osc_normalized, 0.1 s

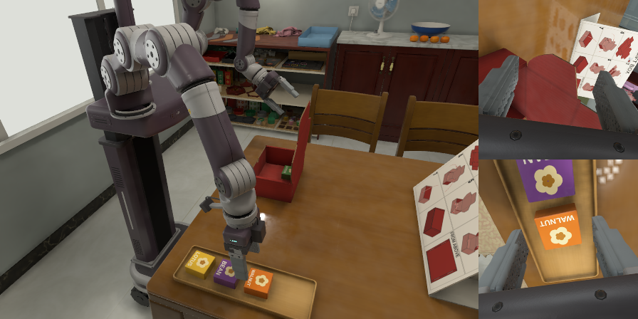R 496 -421 871, 10 0 -99, 0 100 0, 69. L 429 204 1001, 81 -16 -57, 57 -2 82, 80. Base. Camera 660 -858 1432, -32 79 -53, 93 36 -3

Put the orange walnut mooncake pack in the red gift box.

[0.029, -0.006, -0.060, 0.000, 0.000, 0.000, -0.47, 0.000, 0.000, 0.000, 0.000, 0.000, 0.000, -0.70, 0.000, 0.000, 0.000]
